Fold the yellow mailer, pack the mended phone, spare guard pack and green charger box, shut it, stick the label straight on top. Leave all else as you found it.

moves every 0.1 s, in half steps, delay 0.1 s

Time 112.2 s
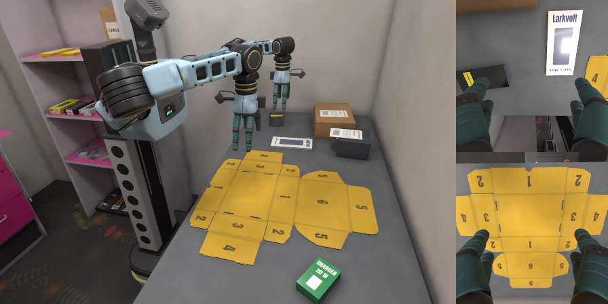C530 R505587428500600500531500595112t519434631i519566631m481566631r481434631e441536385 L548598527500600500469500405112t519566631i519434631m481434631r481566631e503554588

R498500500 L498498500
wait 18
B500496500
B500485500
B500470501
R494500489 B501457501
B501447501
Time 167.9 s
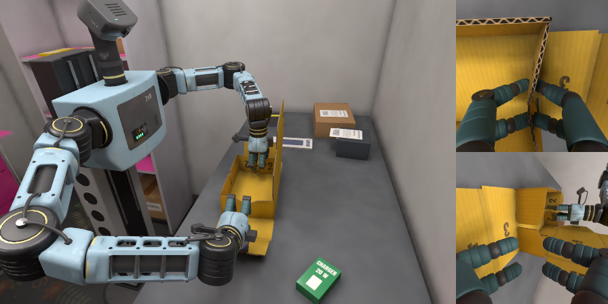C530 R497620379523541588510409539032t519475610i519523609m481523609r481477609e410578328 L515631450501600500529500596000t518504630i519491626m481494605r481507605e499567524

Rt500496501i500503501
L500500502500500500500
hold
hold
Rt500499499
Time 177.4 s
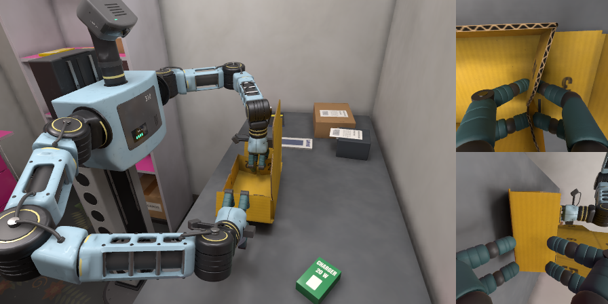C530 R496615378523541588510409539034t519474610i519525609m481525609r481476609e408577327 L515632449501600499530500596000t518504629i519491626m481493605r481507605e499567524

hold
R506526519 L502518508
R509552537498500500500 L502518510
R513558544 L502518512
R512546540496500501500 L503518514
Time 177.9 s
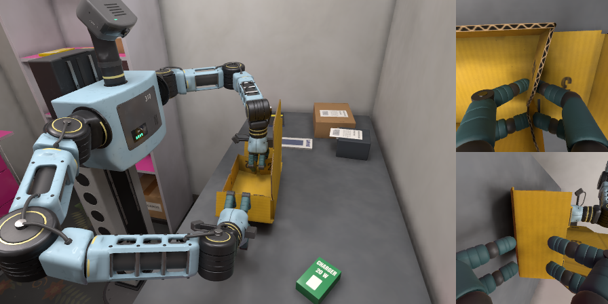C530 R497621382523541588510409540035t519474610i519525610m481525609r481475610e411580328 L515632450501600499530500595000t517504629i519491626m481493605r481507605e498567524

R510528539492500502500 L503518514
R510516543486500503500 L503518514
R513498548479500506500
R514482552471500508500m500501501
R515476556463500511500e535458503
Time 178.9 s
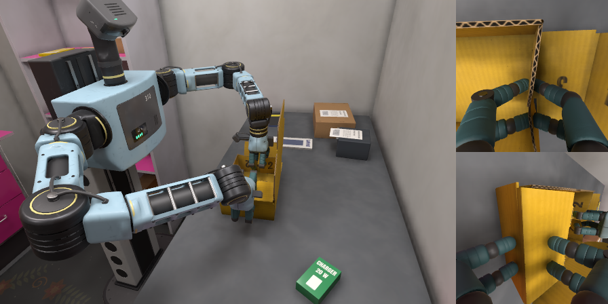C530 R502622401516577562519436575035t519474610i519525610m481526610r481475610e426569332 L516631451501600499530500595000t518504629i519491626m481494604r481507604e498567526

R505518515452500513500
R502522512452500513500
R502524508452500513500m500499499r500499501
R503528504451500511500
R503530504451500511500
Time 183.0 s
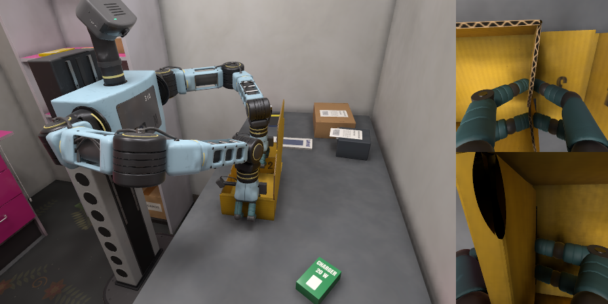C530 R501640397497599486525514596004t519488606i519509604m481509604r481488605e452559355 L516631451501600499530500595000t517504629i519491626m481494604r481507604e498567525

hold
R498518500498500502500t500501500i500499500m500499500r500503499 L499518504t501493496i500510495m500505497r500494497
R498516500496500503500t500501500i500501500m500501500r500500499 L499510504t501500500i500501500m500499500r500501500
Rt500499500i500502500m500502500r500499500 L499474504t500502501i500499502m500498500r500502500
Rt500499500r500499500 L501434504499500504500t500504502i500497503m500496501r500504501
L502404512489500504500t500521506i500482506m500485504r500515504
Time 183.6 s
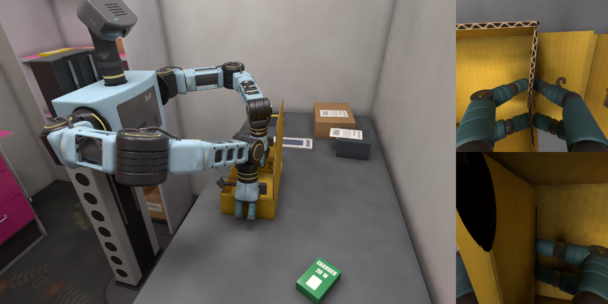C530 R501641397496599484525516595006t519487606i519509602m481509602r481487605e453559356 L516630452500600500530500595001t518506630i519488628m481492604r481509604e498566526

R498508500500500500500 L503402524477498507500t500547505i500460506m500466522r500537523
Ri500501502 L509418545456496515500t501543501i500463503m500461526r500537525
Ri500502503m500502503 L514432562439496520500t501527496i500474498r500526518e435510627
L519444576427494524500t501507496i500490497r500515508e418520634
Rr500501500 L520454582423494523500t500499497i500498498m500494502r500507503e407520622
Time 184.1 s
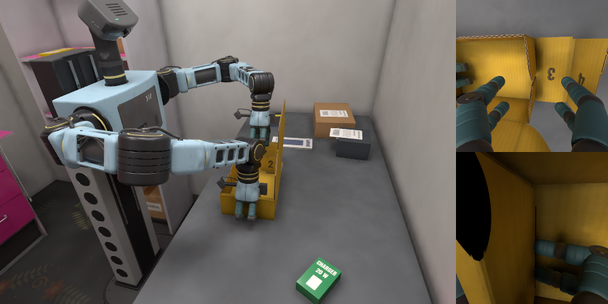C530 R501641397496599484525517595007t519486606i519509602m481509602r481486605e453559356 L517611459492596472527529592085t518552633i519450633m481452630r481546629e488565547

L523478589423496523500t500499498i500500498
Rt500501499i500503503m500503503 L525504589427496520500i500500499m500499500
Ri500503504m500503504 L517546556440498516500i500499499
L505574515457498510500
Rm500504504r500502499 L498566492477498507500
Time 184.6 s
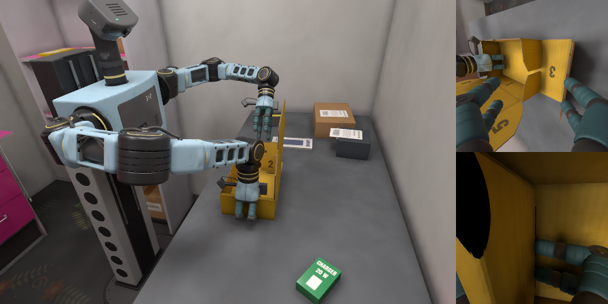C530 R501641397496599484525517595007t519486606i519509603m481509603r481486606e453559356 L521611474481567428517574565086t519551631i519449631m481449631r481551631e473570562

Ri500504504 L496538491
Ri500504505 L497512496498500500500
Rm500504505 L498502498
hold
Ri500505505m500505505
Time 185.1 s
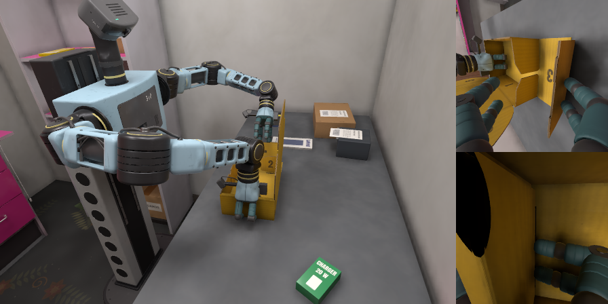C530 R501641397496599484525517595007t519486606i519509603m481509603r481486606e453559356 L521617473480561424515579560086t519551631i519449631m481449631r481551631e473572562

hold
Ri500505506
L497500496
Rt500501499i500506506m500506506
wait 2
L497522494488500502500
Ri500507507r500502498 L498544492479500506500
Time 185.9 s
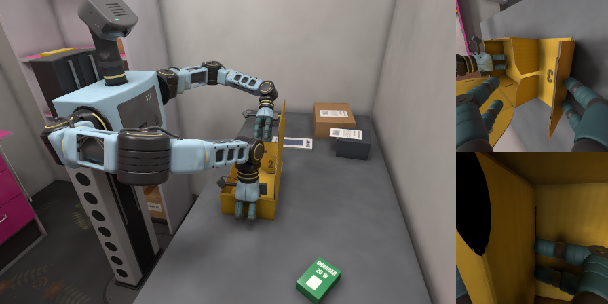C530 R501641397496599484525517595007t519486606i519510603m481510603r481486606e453559356 L521618472479560423515580558086t519551631i519449631m481449631r481551631e473572561

Rm500507506 L498552490481500506500
L498542490
L496524489
L495510487
Ri500508507 L495502487t500501500
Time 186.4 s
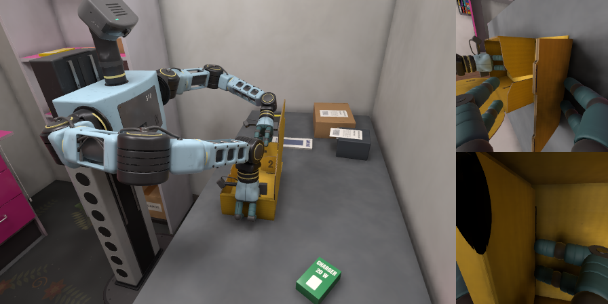C530 R501641397496599484525517595007t519486606i519510603m481510603r481487605e453559356 L521625471478553418513585551085t519550631i519449631m481449631r481550631e474575560

L495498485r500502500
Rm500507506 L495490485t500502500
Rm500508507 L493480483r500502500
Ri500508508 L492466481
L492452477
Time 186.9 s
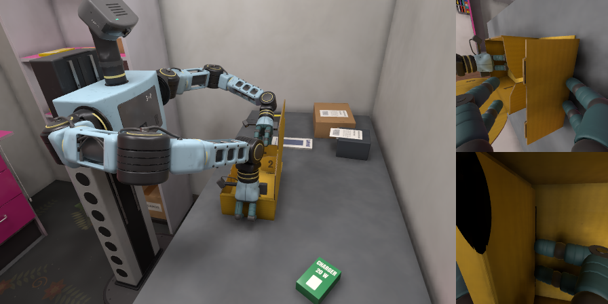C530 R501641397496599484525517595007t519486606i519510603m481510603r481487605e453559356 L520622469478554419513584552090t519555631i519449631m481449631r481555631e474575560

Ri500509508 L490442467t500497501r500497501
L487436456t500496501r500495501e511484494
L482438440i500503500m500503500r500495501
Ri500509508m500508507r500503498 L478446429t500490502i500511501m500511501r500487502
Rt500502498 L476460419t500485502i500519501m500519501r500479502
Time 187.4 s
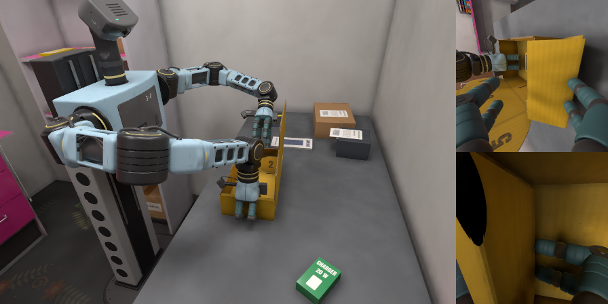C530 R501641397496599484525516595008t519486606i519510604m481511604r481486606e453559356 L519611463479555419514584553089t519556630i519450631m481450631r481556630e475572560

L476476417t500485501i500519500m500519500r500479501
Rt500503498r500504497 L482490438t500495500i500506500m500506500r500490500
L490494467t500498499i500503495m500503495r500495499
Rm500506507 Lt500509499i500485499m500484499r500511499
Lt500513499i500483500m500482500r500515499
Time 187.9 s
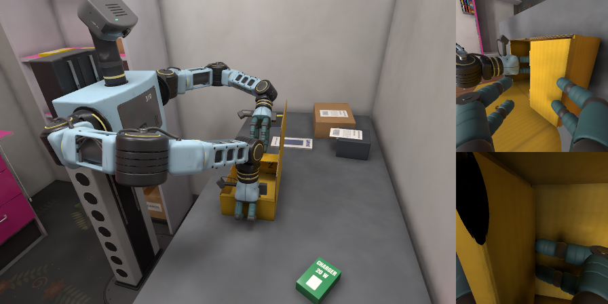C530 R501641397496599485525516595008t519486606i519511604m481511604r481486606e453559356 L515607450478554419513584552059t518542631i519466630m481466630r481537631e480572555

Lt500513499
Lt500512499r500511500
Lt500512499i500496500r500511499
Rm500505506r500505496 Lt500512498i500498500m500499500r500511499
Rt500503498 Lt500512498r500512499
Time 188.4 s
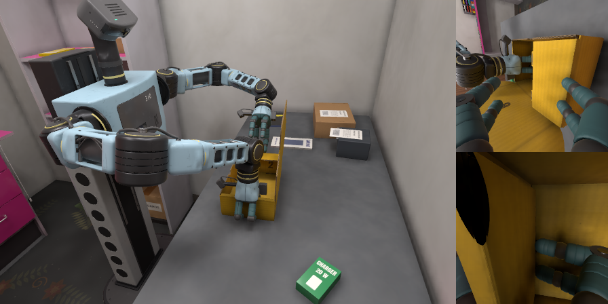C530 R501641397496599485525516596008t519486606i519511604m481511604r481486606e453559356 L515605450478553418513585552083t518548631i519449631m481449631r481546632e480572555

Ri500507507 Lt500512498r500513498
L498508502496500501500t500497497i500509497m500509497r500496492
L502506512490500502500t500490489i500512491m500512491r500490487
Rm500504507 L507504523487500505500t500487486i500514487m500514487r500483483
L510500539482500503500t500482484i500517483m500517483r500484485
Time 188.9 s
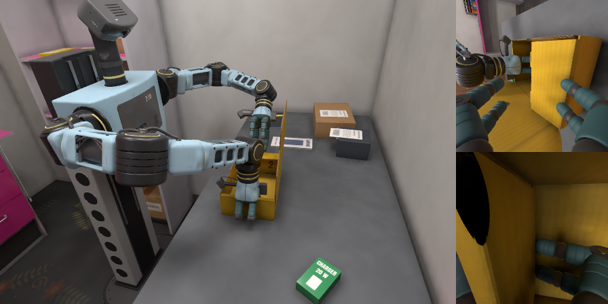C530 R501641397496599485525516596008t519486606i519511604m481511604r481486606e453559356 L515606452478550416513587548063t518540622i519460624m481460624r481537621e479573556

Rm500504506r500505495 L513508548482500503500t500486488i500514487m500513487r500488489
L515520554484500503500t500494495i500510491m500510491r500496496
Rt500503497 L515534554489500504500t500497497i500503496m500504496r500498497
L514546552t500500499i500500499m500500499r500500499
Rm500503506 L513554546t500493497i500509497m500509497r500490496
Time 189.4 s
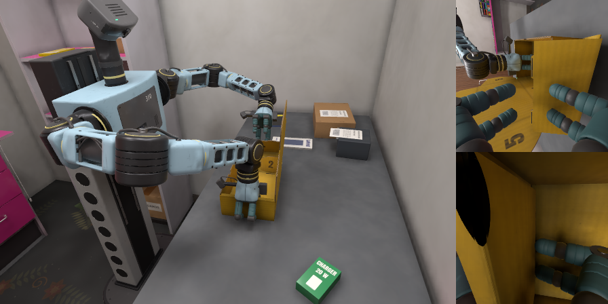C530 R501641397497599485525516596008t519486606i519511604m481511604r481486606e453559356 L518610463477541412510591539037t518527611i519473611m481474611r481526611e474575560

L510560539t500499499i500501499m500501499r500499499
L508556529t500495497i500508496m500508496r500492496
Rr500506495 L503538518t500502500i500497500m500497500r500504501
Ri500506507 Lt500502501
Rt500504497
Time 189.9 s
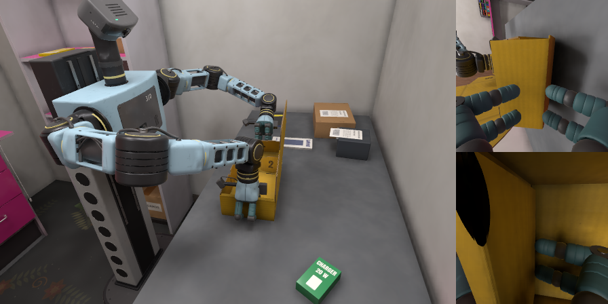C530 R501641397497599485525516596008t519486606i519511604m481511604r481486606e453559356 L520620469476540412510592539031t518524609i519477609m481477609r481523609e473577560

hold
Lr500501500
Rr500506494 L500500498
L498512488502500500500e507498495
L493528477504500499500
L491532465507500497500
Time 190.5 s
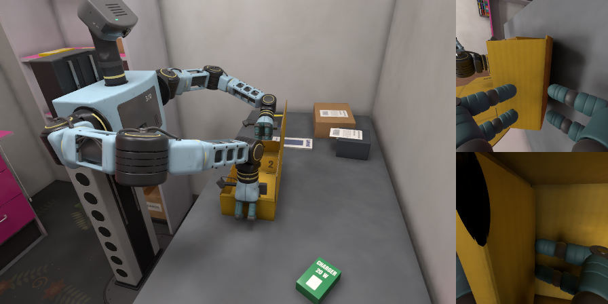C530 R501641397497599485525516596008t519486606i519511604m481511604r481486605e453559356 L520622467477541412510591540034t518525610i519475610m481475610r481526610e474577560

Rm500503505 L488526458511500496500
L487506454519500494500
L487490452527500493500
Rr500507494 L484480448535500491500
L483480446540500488500
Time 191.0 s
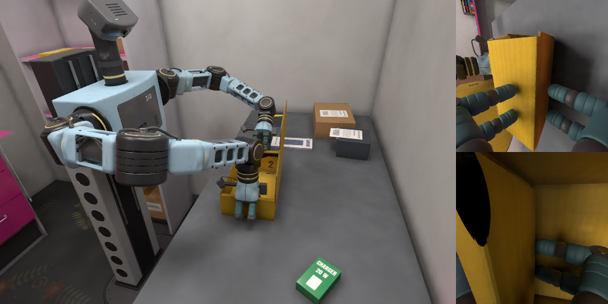C530 R501641397496599485525516596008t519486606i519511604m481511604r481486605e453559356 L517624459478553418513585551034t518525610i519475610m481475610r481526610e477577557

L486486448544500487500
L489494451546500487500e548466452
L491504463548500487500e547468448
L493512475548500487500e544472445
L497518484548500487500e540474445
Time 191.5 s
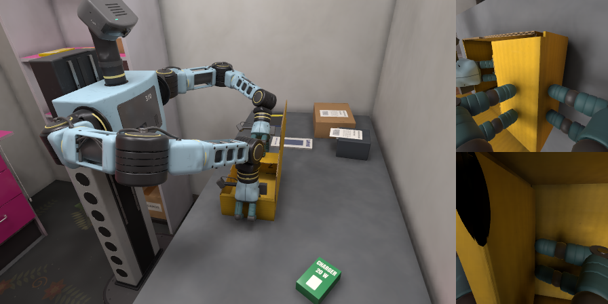C530 R501641397496599485525516596008t519486606i519511604m481511604r481486605e453559356 L515623450483578440520562576035t518525610i519475610m481474610r481526610e485571549

L498522490548498487500
Rm500502505 L499524496548498487500
L500526498548500487500
L500530498548500487500
L498534498548500487500
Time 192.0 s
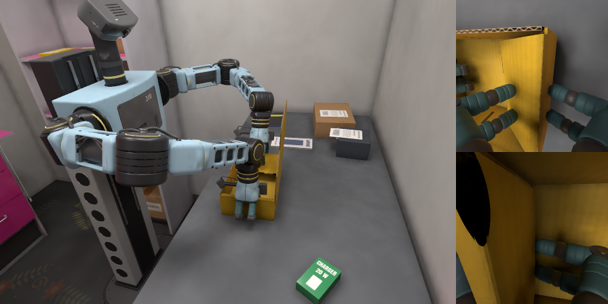C530 R501641397496599485525516596008t519486606i519511604m481510604r481486605e453559356 L515629449493596475525526593035t518526610i519475610m481475610r481526610e495565535

Rr500507493 L498534500540500488500i500499500
Ri500505507 L498532500533500490500
L500524500519500494500t500500499
Rm500503504 Lm500499501
L500508500504500499500
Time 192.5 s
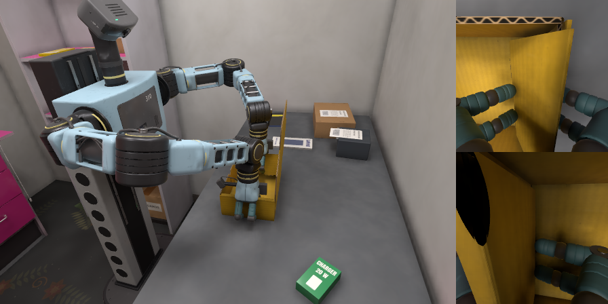C530 R501641397496599485525516596008t519486606i519511604m481510604r481486605e453559356 L515634449499600496526504597034t518525610i519475610m481474610r481526610e498564525

Li500499501
Rt500504496 Lt500501500
hold
Rr500508493 L498506500498500502500t500498499i500503499m500503499r500497499
L499514504494500503500t500495498i500508496m500508497r500493497
Rm500504504 L502520508491500504500t500493497i500512494m500511495r500489495
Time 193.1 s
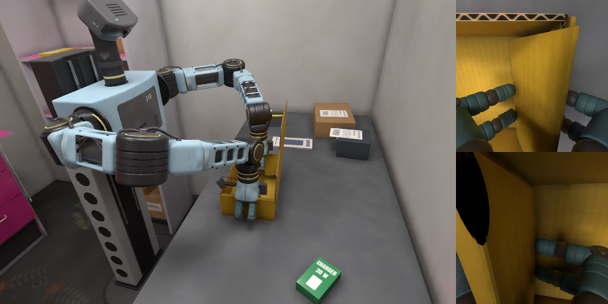C530 R501641397496599485525516595008t519486606i519511604m481510604r481486605e453559356 L515635449499600496526504597033t518525609i519475610m481475610r481525609e498565525

L502520508488500502500r500490495
L502516508488500502500t500494498i500509495m500508495r500492496
L502514508491500504500r500494499
L502510508493502503500r500496501
L502508508493502503500r500498502
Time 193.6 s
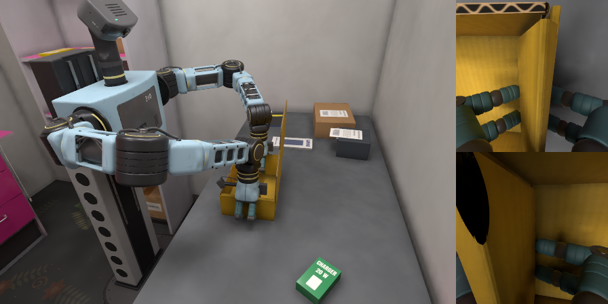C530 R501641397496599485525516595008t519487606i519511604m481510604r481487605e453559356 L515638451498599490525511596021t518518607i519481607m481481607r481517604e497567529

L502506510i500506497
Ri500504507 L502506510498500502500
L502508510502500502500
Rm500503504 L500512508506500499500e504494489
Rr500506494 L499516506510500498500
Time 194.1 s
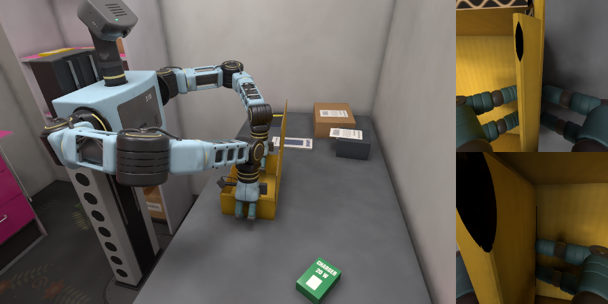C530 R501641397496599484525516595006t519487606i519510604m481511604r481488605e453559356 L516638452497599488526512596019t518517607i519482607m481482607r481516606e497567530

L499520504510500498500m500504498
L498526502512500498500t500495498i500507497m500507497r500494497
Ri500506507r500505495 L498530502514500497500r500494497
L498530502516500497500t500495498i500506498m500505498r500494497
L498530500518500497500t500496499i500504500m500504500r500494499
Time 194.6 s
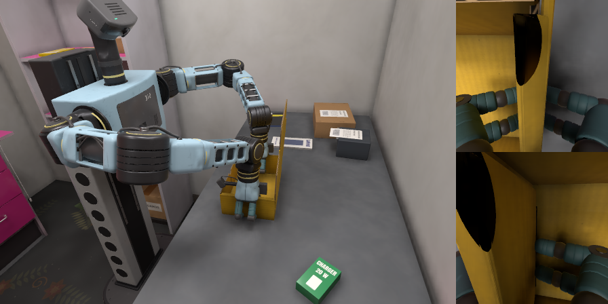C530 R501641397496599484525517595006t519488606i519510604m481510604r481488605e453559356 L516640453500600497525503597009t518514606i519489604m481488604r481513605e498565526

Rt500502497 L498528500518500497500t500496499i500504500r500494499
L498530498520500496500
Rr500504495 L498530498522500496500m500504499
Ri500507507 L498530498522502496500
L498530498522502496500
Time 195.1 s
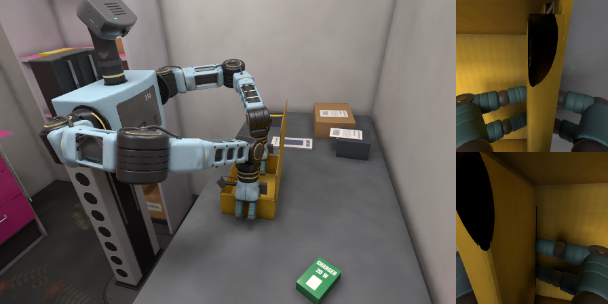C530 R501641397496599484525517595006t519487606i519510604m481510604r481487605e453559356 L516639454502600506525494597006t518511606i519489605m481489605r481511606e499565521

Rt500502497 Lm500503499
hold
Rr500504496 L497524496504500501500
hold
Ri500508506
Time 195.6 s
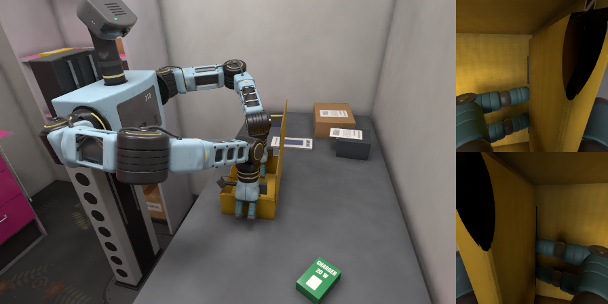C530 R501641397496599484525517595006t519487606i519510604m481510604r481487605e453559356 L516640454505599514525486596004t518512606i519491603m481491603r481512605e500565518

hold
Rt500501497
Rt500498497i500511506m500507504r500500497 Lr500495498
R498506498502500500500t500487503i500527510m500521509r500489504 L495514497t500499499i500501500r500498499
R498500498504500499500t500486505i500532512m500527511r500485507 L496506499t500501500i500499500m500499500r500501500
R498498498t500490505i500534511m500529511r500485508 L498500498t500503500i500497500m500497500r500503500
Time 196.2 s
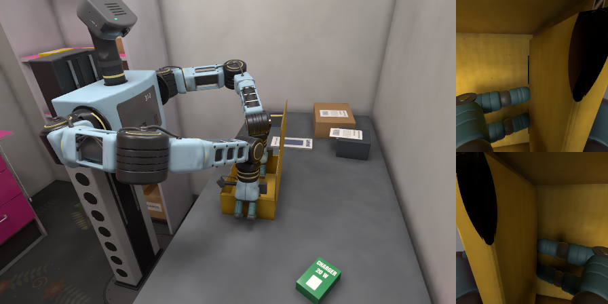C530 R501640397496599484525517595020t519479608i519515605m481515605r481483606e453559356 L516641454504599514525485596005t518513606i519492603m481491603r481513605e500565517

R498500500i500532509m500528509r500492505 L498496498t500504500i500495500m500495500r500504500
R498504502i500530507m500525507 L498494498t500512504i500484506m500486506r500512505
R497502505t500499501i500528506m500523506 L498492500t500515506i500481508m500485508r500515507
R497472505504500499500 L498480500498500500500t500511505i500480509m500486508r500516507
R497432505510500498500 L498464500494500501500t500504502m500488506r500513505
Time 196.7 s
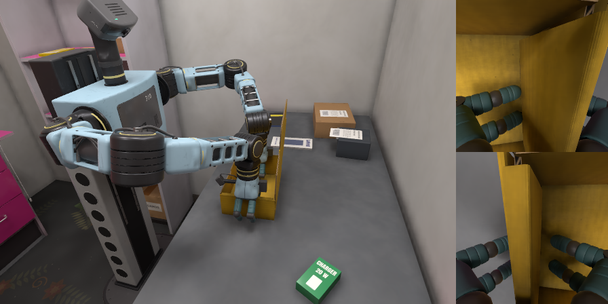C530 R501637397497599487525514596042t519472612i519531614m481531614r481472612e451557354 L516639453504599514526486596033t518527611i519478608m481479608r481526611e500564518

R496398499514500497500m500511500 L498450500493500503500i500489505m500490504r500503501
R486380492517500495500i500497496m500496496 L496440501493500503500i500497501m500493503r500499499
R462400473517502495500i500491493m500493494 L496438501492500502500i500500499e495474515
R437428449518502497500i500491493m500494495 L498440500492500502500i500502498e494472513
R417454427516504497500i500495496m500497497 L498442500492500502500i500501499m500501499
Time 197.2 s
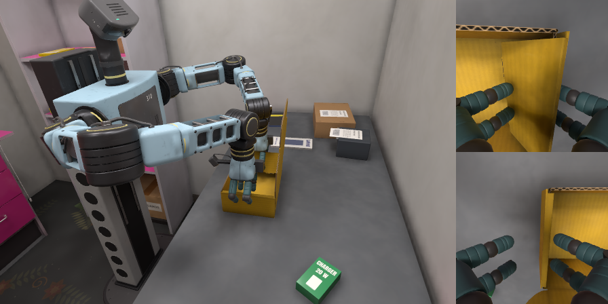C530 R497616394500600499526501597042t519472612i519530614m481530614r481472612e440550344 L516627453502600508526492596040t518528612i519471613m481469615r481529613e499559523

R406466416516504497500 L497444505493500503500m500502498
R399470412516504497500 L494450511493500503500m500502498
R397472412516502497500 L492454522494500503500
R397474412516502497500 L490462532494500501500m500501499
R397474412516504497500 L488468543496500501500
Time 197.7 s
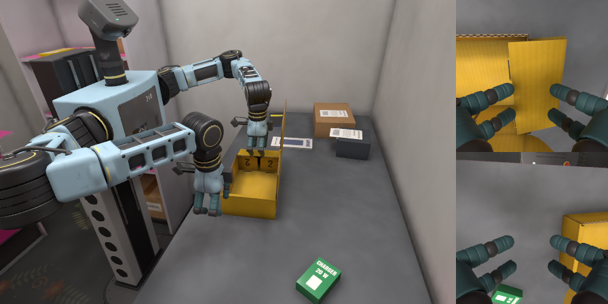C530 R477610375504599511528488595041t519472612i519529613m481528612r481472612e410554328 L515616456501600503526497597040t518528612i519472612m481472613r481528613e496556529

R397474412514504497500 L487472549496500501500
R398474416514504499500 L486476552496500503500
R423484438510502500500 L490484541
R455492466 L494492523
R483498487
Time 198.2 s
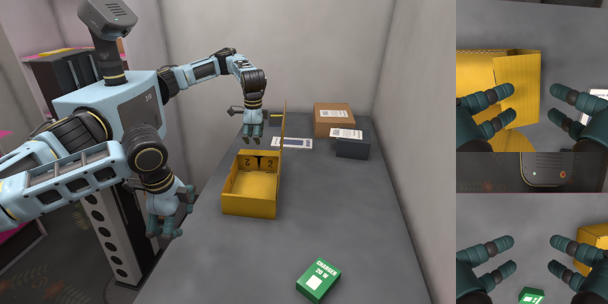C530 R460605360507598519530479593041t519472612i519528613m481528612r481472612e385563326 L512612464500600500526500597040t518528612i519472612m481472612r481528613e492555538

L500500502500500500500
hold
R498500502500500500500
R496498503
hold
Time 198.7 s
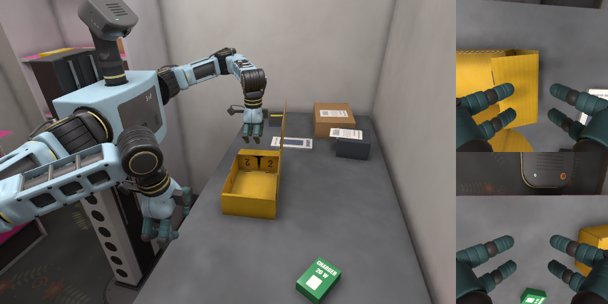C530 R459605359506598520530479593041t519472612i519528613m481528612r481472612e383564327 L513612465500600500526500597040t518528612i519472612m481472612r481528613e492555539

hold
L499500504
hold
L499500504
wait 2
Lt500501501i500499501m500499501r500501501
Lt500508509i500492509m500492509r500508509
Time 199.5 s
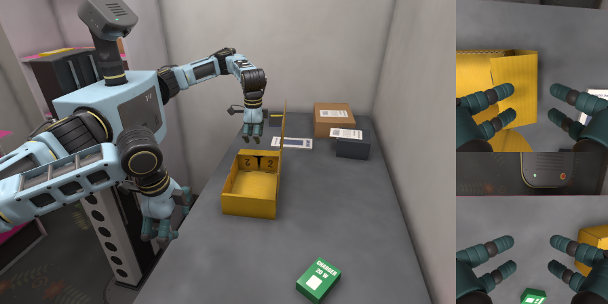C530 R459605359506598520530479593041t519472612i519528613m481528612r481472612e383564327 L513612465500600500526500597040t518528612i519472613m481472612r481528613e492556539

Lt500521517i500479517m500479517r500521517
Lt500528517i500473517m500473517r500527517
Lt500527510i500471511m500471511r500528511
Lt500516503i500481504m500481504r500519504
Lt500509500i500489500m500489500r500511500
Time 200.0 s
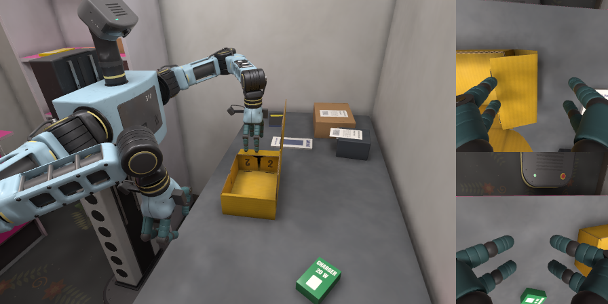C530 R459605359506598520530479593041t519472612i519528613m481528612r481472612e383564327 L513612465500600500526500597103t519560632i519441632m481441631r481559632e492556539

hold
Lm500498500
Rt500499501i500501501m500501501r500499501
Rt500492509i500507509m500508509r500492509
Rt500480517i500521517m500521517r500479517
Rt500472516i500527517m500527517r500473517
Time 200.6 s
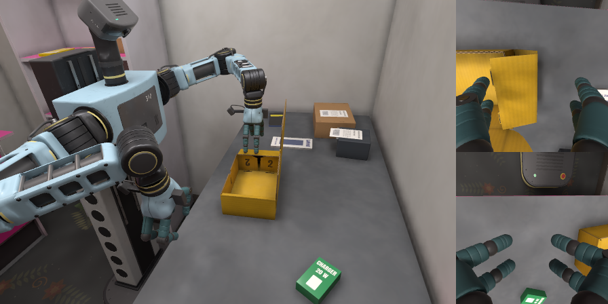C530 R459605359506598520530479593050t519467618i519532618m481532617r481468617e383564327 L513612465500600500526500597112t519566631i519434631m481434631r481565631e492556539

Rt500474509i500529510m500529510r500471510
Rt500484503m500519504r500481504
Rt500491500i500511500m500511500r500488500
Rm500505500r500495500
Rm500502500
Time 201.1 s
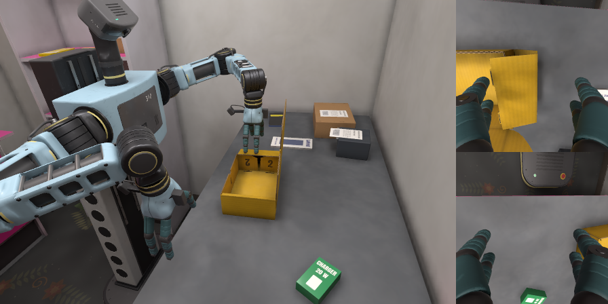C530 R459605359506598520530479593112t519435631i519565631m481565631r481434631e383564327 L513612465500600500526500597112t519566631i519434631m481434631r481565631e492556539

L503500518500492500500t500495500i500505500m500505500r500495500
L516498560500472500500
L528498603500454500500i500505500r500495500
L536498634500442500500t500496500i500504500m500504500r500496500e437510587
L538498645500438500500t500496500i500504500m500504500r500496500
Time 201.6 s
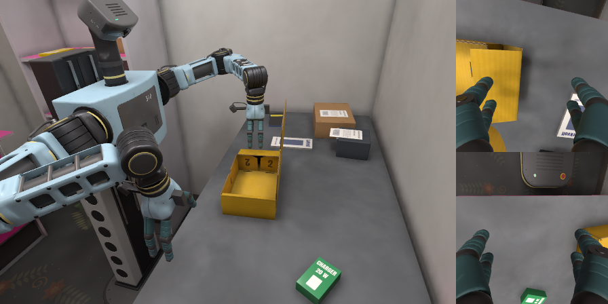C530 R459605359507598520530479593112t519434631i519566631m481566631r481434631e383564327 L517612479500600500505500600104t519560631i519440631m481440631r481560631e485557549

L538498643500436500500t500496500i500504500m500504500
L537498639502436500500t500494501i500510502m500510502r500490502
L536498634502434500500t500499500i500501500m500501500r500499500
L535500630502432500500t500492501i500513502m500513502r500487502
L536500632502432500500t500501499i500497499m500497499r500503499
